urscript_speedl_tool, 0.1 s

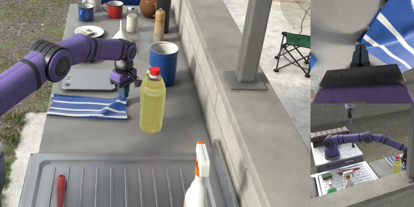R -65 949 1546, 0 100 0, -68 0 -73, 1. Camera 977, 4 54 84, 100 -7 0

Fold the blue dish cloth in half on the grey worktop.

speedl(in_tool([-0.009, -0.018, 0.084, 0.02, -0.01, -0.04]), a=5)
rq_move(175)
